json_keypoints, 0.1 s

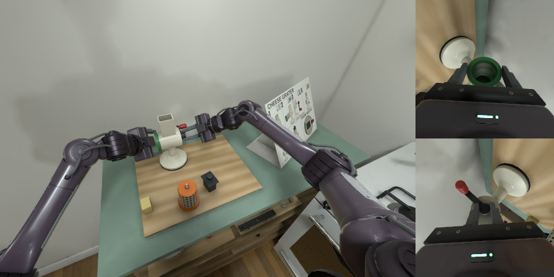R 678 -100 142, 36 82 -45, -73 -5 -68, 25. L 668 24 143, 65 -45 -62, 71 6 70, 78. Base. Camera 137 -27 597, 71 -23 -66, -30 -95 0
{"right": {"points": [635.2, -198.6, 196.0, 694.4, -99.2, 157.2, 661.9, -101.6, 126.9]}, "left": {"points": [589.8, 77.9, 216.8, 702.3, 27.5, 176.9, 632.8, 21.3, 108.5]}, "base": [0.0, 0.0, 0.000]}

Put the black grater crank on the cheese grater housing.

{"right": {"points": [649.5, -196.2, 206.1, 686.7, -98.2, 146.9, 669.3, -99.5, 137.2]}, "left": {"points": [590.4, 77.5, 216.9, 698.9, 25.8, 173.4, 636.3, 20.5, 112.1]}, "base": [-0.1, -0.1, 0.000]}
